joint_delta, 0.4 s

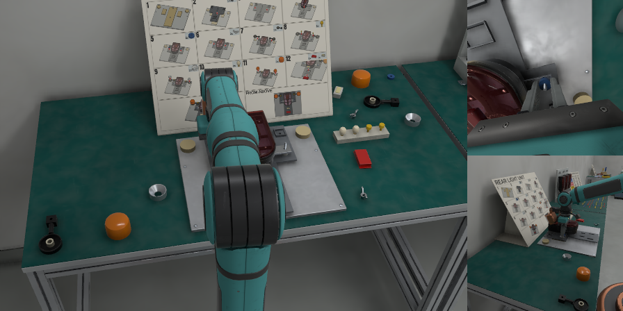R joints 8 -5 116 0 69 -4, 577 -71 55, 0 0 -100, 6 100 0, 22. Base. Camera -460 141 1035, 71 -17 -68, -23 -97 1

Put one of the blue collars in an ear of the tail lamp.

R500501499500500500512
